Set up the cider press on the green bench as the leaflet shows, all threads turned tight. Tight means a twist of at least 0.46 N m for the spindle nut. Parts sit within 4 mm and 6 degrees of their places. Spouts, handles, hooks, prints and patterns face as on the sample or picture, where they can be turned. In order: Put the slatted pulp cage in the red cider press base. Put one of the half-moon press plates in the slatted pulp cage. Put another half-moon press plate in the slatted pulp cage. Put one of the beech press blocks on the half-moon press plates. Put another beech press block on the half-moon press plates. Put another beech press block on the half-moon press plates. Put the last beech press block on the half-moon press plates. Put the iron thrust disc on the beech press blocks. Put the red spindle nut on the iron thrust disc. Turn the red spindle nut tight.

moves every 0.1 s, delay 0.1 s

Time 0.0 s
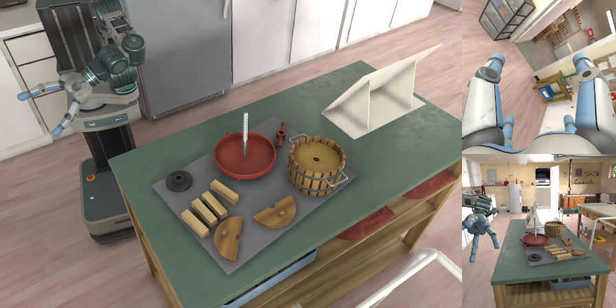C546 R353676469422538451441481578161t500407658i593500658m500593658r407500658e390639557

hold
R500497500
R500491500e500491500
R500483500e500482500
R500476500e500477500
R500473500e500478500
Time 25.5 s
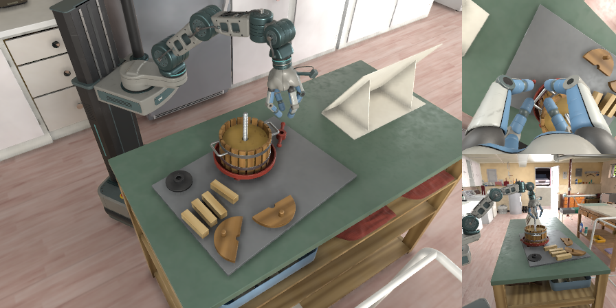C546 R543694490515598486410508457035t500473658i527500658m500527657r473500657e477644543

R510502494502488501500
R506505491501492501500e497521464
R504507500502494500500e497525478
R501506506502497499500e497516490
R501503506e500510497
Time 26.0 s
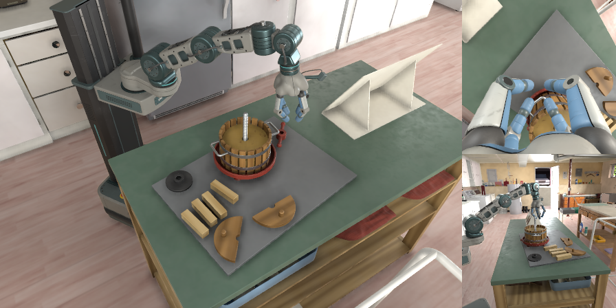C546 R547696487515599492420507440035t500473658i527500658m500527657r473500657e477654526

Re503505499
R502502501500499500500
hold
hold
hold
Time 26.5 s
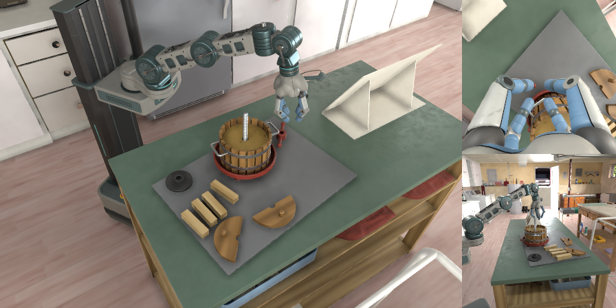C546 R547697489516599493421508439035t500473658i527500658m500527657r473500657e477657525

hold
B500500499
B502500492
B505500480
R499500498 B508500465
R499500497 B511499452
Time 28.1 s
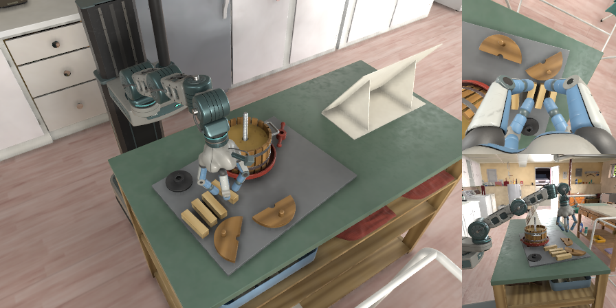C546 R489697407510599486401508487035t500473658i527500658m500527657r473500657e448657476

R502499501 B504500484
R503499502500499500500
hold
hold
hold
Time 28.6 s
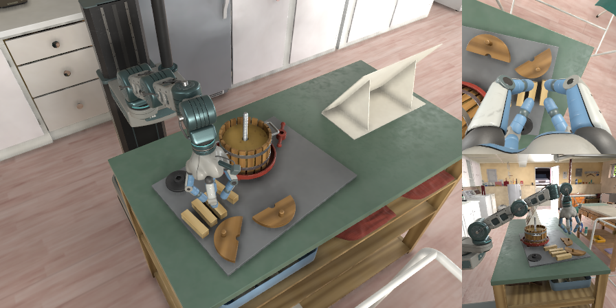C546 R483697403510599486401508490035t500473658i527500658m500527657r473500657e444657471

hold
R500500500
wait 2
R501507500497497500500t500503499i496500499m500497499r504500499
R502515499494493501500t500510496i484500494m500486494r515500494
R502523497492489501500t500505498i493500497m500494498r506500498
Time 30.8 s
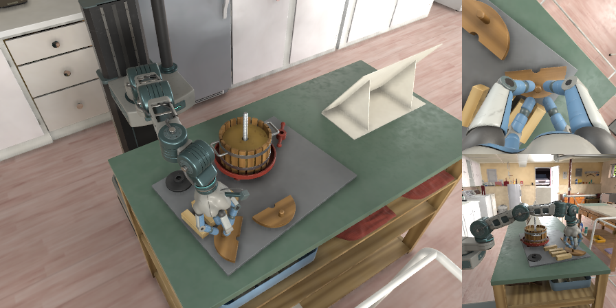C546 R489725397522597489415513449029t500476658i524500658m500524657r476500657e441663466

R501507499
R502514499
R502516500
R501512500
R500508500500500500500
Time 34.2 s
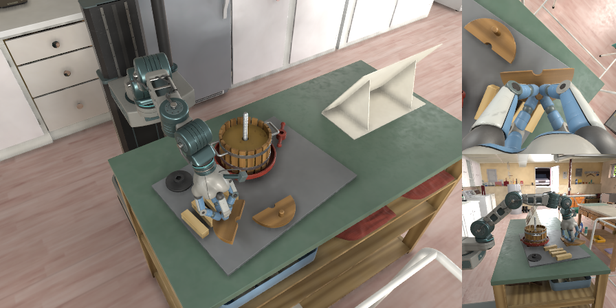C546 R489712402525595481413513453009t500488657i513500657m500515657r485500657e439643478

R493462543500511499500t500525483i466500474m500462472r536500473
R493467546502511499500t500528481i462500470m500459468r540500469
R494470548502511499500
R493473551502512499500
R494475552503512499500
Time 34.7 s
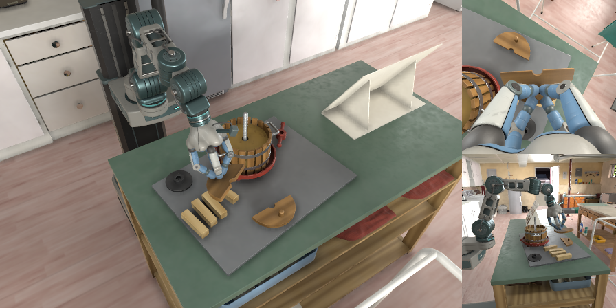C546 R485692424525593473406516471009t500488657i513500657m500515657r485500657e433625504

R495476552503511499500
R496476552503511499500
R499477553503511499500
R502476552502511498500
R506476552502512498500
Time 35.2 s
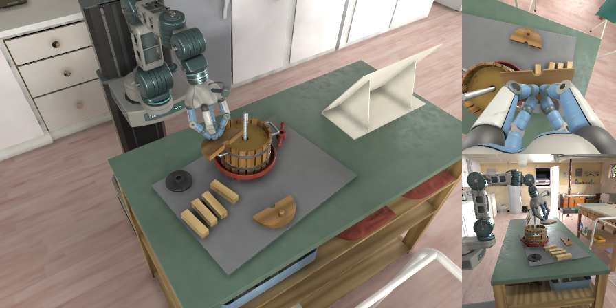C546 R483679451522593471402520491009t500488657i513500657m500515657r485500657e426620528

R511476551503512498500
R518476549504511498500
R524480547503511498500
R529495544503511498500
R531512540503511499500
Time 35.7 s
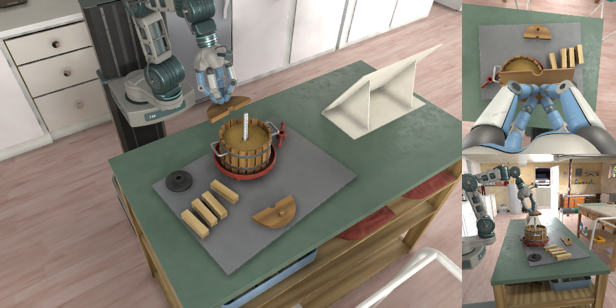C546 R489667477521593470404525512009t500488657i513500657m500515657r485500657e426622544

R523532528504511500500
R515545518504511502500
R508546509505509505500
R505541505505506508500m499459467
R503532502504503506500
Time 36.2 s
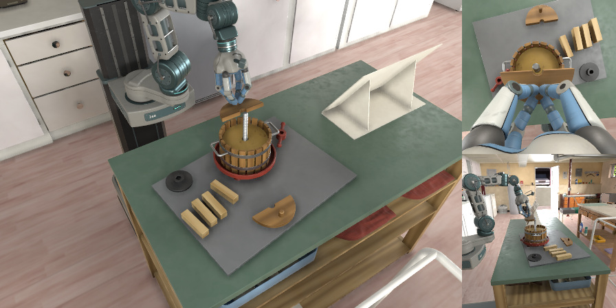C546 R500684490513595472408522532009t500488657i513500657m500515657r485500657e432621546

R501523500503501504500
R499514500
R500507500t500525483i465501473m499462470r537501472
R500502500t500520488i472501481m499468478r530501480
Ri473501481m499469479
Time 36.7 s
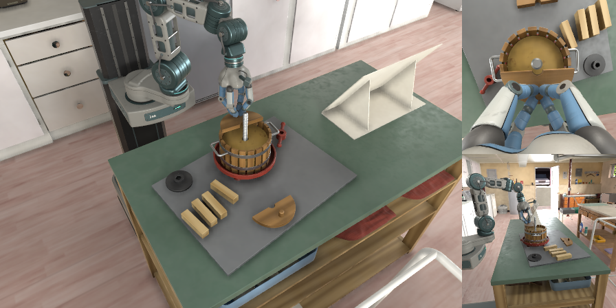C546 R500695491505597476407514535009t500488657i513500657m500515657r485500657e438620544

Ri473501481m498469479
R500500500m498469479r530501480
Ri472501481m498469478r530501480
R500500499i472501481m498469478r530501480
R501501498501500500500i472501481m498469478r530501480
R502501496503499501500i472501481m498469478r530501480
R502502495504498501500i472501481m498469478r530501480
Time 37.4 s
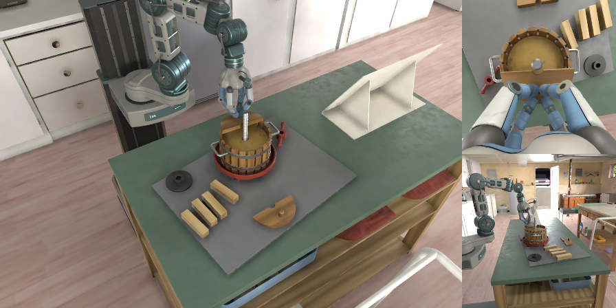C546 R501695490505597477407514535009t500487657i513500657m500515657r485500657e438620543

R502503494504498501500i472501481m498469478r530501480
R502504495504498502500i472501481m498469478r530501480
R502506496504498502500i472501481m498469478r530501480
R501511497504499501500i472501481m498469478r530501480
R500513499t499520488i472501481m498469478r530501480
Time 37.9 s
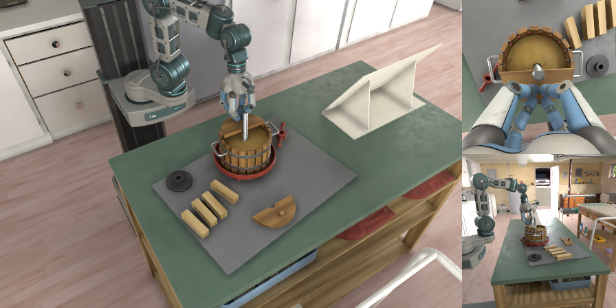C546 R502698488503599484406508533009t500487657i513500657m500515657r485500657e442620539

R500513500t499520488i472501481m498469478r530501480
R500512500t499520488i472501481m498469478r530501480
R500510500t499520488i472501481m498469478r530501480
R499507500t499520488i472501481m498469478r530501480
R499505500t499520488i472501481m498469478r530501480
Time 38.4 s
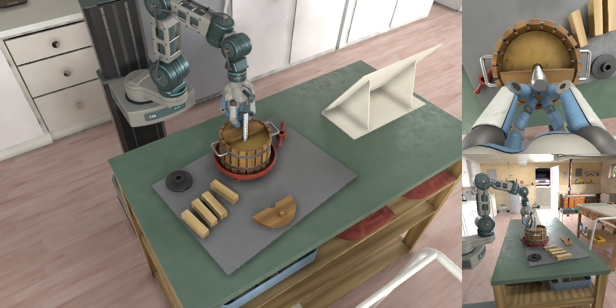C546 R502704488503599486406507533009t500487657i513500657m500515657r485500657e444620537

R500503500t499520488i472501481m498469478r530501480
Rt499520488i472501481m498469478r530501480
Rt499520488i473501481m498468478r530501480
Rt499520488i473501481m498468478r530501480
Rt499520488i473501481m498468478r530501480
Rt499515492i479501487m498475485r523501486
Rt500505498i492500496m499491496r508500496
Rt500499500i501500500m500501500r499500500
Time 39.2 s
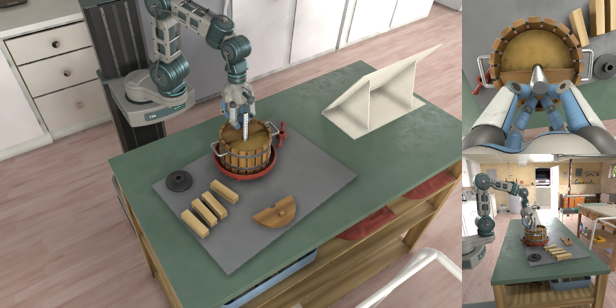C546 R502705488503599486406507533010t500487657i513500657m500516657r485500657e444620537

Rt500497500i503500500m500503500r497500500
Rt500495499i505500499m500505499r495500499
Rt500491499i508500499m500507499r492500499
Ri507500500m500505500r494500500
Rt500496500i504500501m500502500r498500500
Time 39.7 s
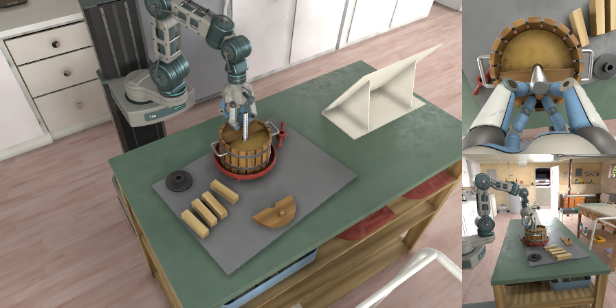C546 R502705488503599486406507533023t500480657i520500656m500522657r478500657e444620537

Rr501500501
hold
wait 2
R500488500t500499500i502500500m500501500r499500500
R500474500500499500500
R499461500498496498500
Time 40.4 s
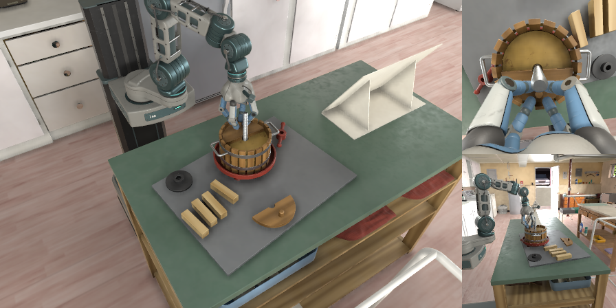C546 R502702488503599486406507533027t500477657i523500657m500523657r477500658e443620537

R499454498495493496500r499500500
R498453497493489494500
R497456495492486494500
R496460489492485496500
R496464483492484498500
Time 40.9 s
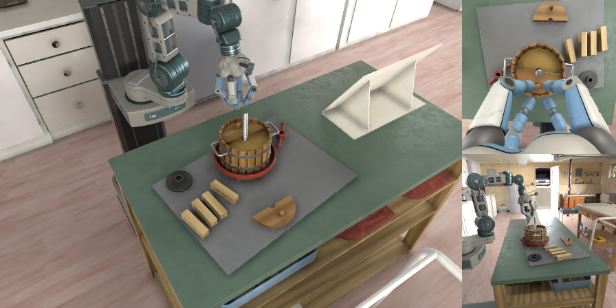C546 R501679486515596477403518514028t500476657i524500657m500524657r476500658e435620542

R495475473493483501500
R493488465494483504500
R494503460494483504500
R498513459493483504500
R503518461493483504500
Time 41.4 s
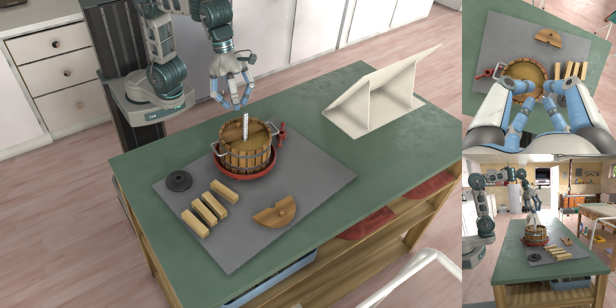C546 R499672469519594472403514481028t500476657i524500657m500524657r476500658e434620538

R509519462494483504500
R514520463494482504500
R517520464494482504500
R521520465493483504500
R523520467493483504500
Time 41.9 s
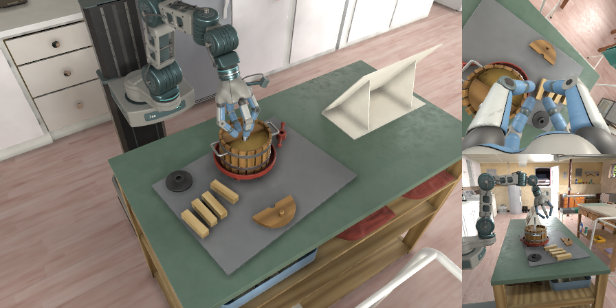C546 R505682450521592468413503451029t500476657i524500657m500524657r476500658e441621525

R525520468493483504500
R526520469494482504500
R527521470494482504500
R526522470493483504500
R526524471493483504500
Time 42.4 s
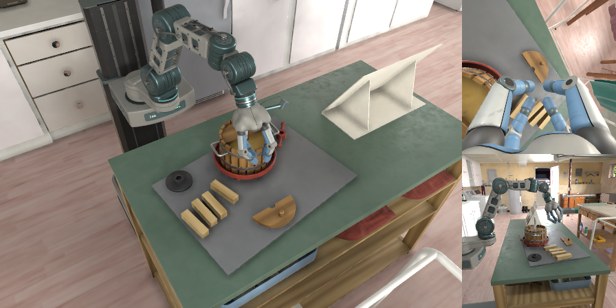C546 R517692433524591465433490427029t500476657i524500657m500524657r476500658e452627510

R526526473493483504500
R524529475493483504500
R522531477493483505500
R518533480496484507500
R515534484499486508500
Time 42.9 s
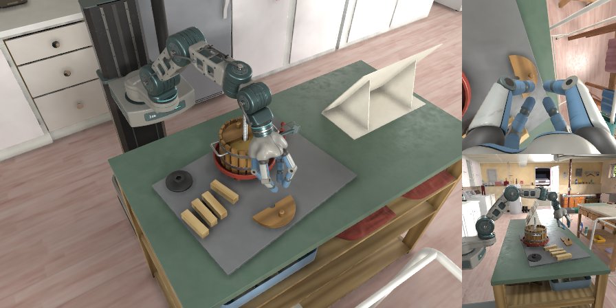C546 R529707419526589463460475412029t500476657i524500657m500524657r476500658e463639497

R511533488502489508500
R508529492504492508500
R505524496504495506500
R503519498502498503500
R501512500
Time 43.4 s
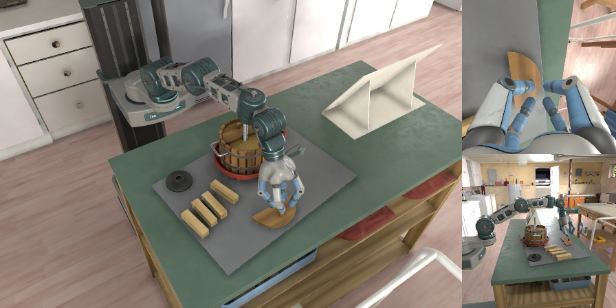C546 R534722414519594471478476406029t500476657i524500657m500524657r476500658e473658487

R500506500500500500500
R501502500
hold
hold
R500500501
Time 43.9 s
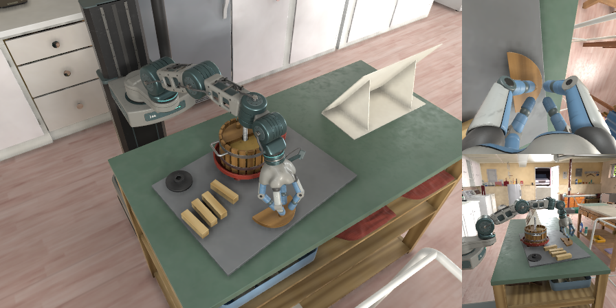C546 R534724414519594471478476406029t500476657i524500657m500524657r476500658e474661487

hold
hold
R499507500
R499514500
R500516500
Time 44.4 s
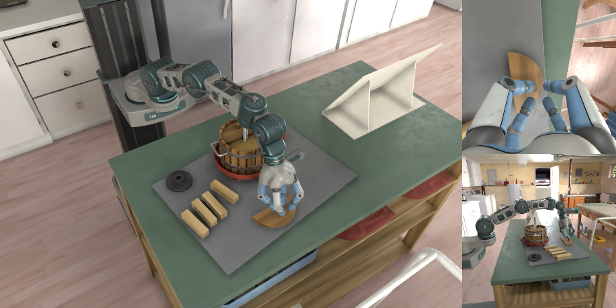C546 R534727415519594471478476406029t500476657i524500657m500524657r476500658e473660487

R500513501
R500509501
R499506500
hold
R500501500
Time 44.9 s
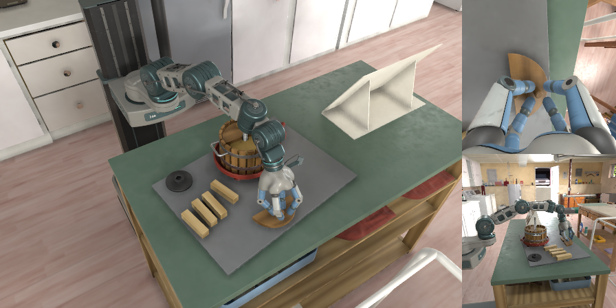C546 R534732415519594471478476406029t500476657i524500657m500524657r476500658e474661487

R500500500
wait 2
Rt500504500i495500500m500496500r505500500
hold
Rm500496500r505500500
Rt500504500i495500500m500495500r506500500
Rt500504500i495500500r505500500
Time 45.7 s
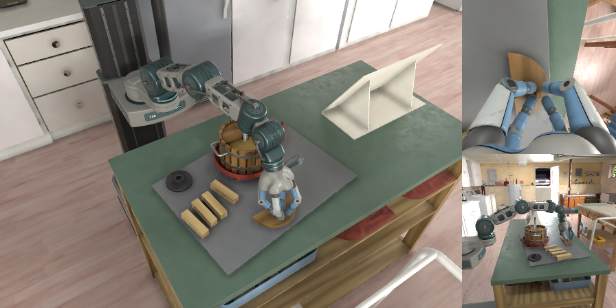C546 R534732415519594471478476406021t500480657i520500657m500520657r481500658e474661487

Rt500504500i495500500m500495500r506500500
Rt500504500i495500500m500495500r506500499
Rt500499500i500500499m500495500r501500499
Rt500509495i484500491m500485492r517500491
Rt500520488i469500479m500471480r531500479
Rt500528482i459500468m500461468r541500467
Rt500526483
